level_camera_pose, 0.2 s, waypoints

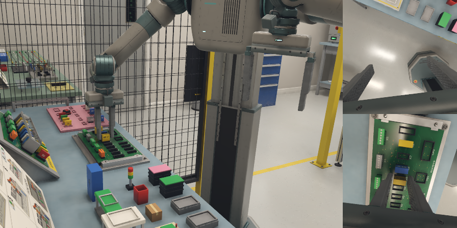R -226 462 1159, 0 100 0, 88 0 48, 36. L 265 216 819, 0 100 0, -86 0 52, 128. Base. Camera 514, 1 30 95, 100 -4 0
R444616540500600500588500548036 L566554455500600500414500552128 B500500500

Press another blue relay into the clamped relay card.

R441608547500600500588500548036
